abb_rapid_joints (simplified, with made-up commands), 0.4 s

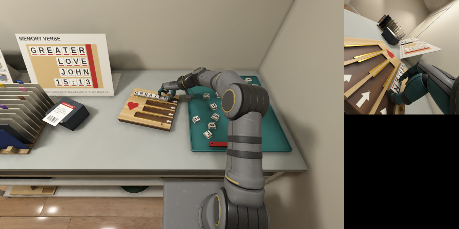R joints 7 49 18 77 53 51 -107, 576 194 45, 8 29 -95, 23 93 30, 24, tips 12 14 105, 13 64 106, 5 36 62. Torso joints 449. Base. Head 0 53. Camera 15 159 633, 61 0 -79, 0 -100 0
MoveAbsJ [7.4,49.1,17.8,76.8,52.9,50.6,-107.0], v10, fine, tool0;
g_MoveTo 23.7;
Set_thumb [12.5,14.1,104.7];
Set_index [12.8,64.3,105.8];
Set_middle [5.4,36.5,62.3];
Set_torso [449.0];
Set_base [0.0,0.0,0.0];
Set_head [-0.1,52.6];

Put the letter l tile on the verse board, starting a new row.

MoveAbsJ [7.8,47.2,17.6,77.2,52.5,51.8,-105.8], v30, fine, tool0;
g_MoveTo 33.5;
Set_thumb [12.5,7.9,104.7];
Set_index [12.8,71.3,105.8];
Set_middle [5.4,36.5,62.4];
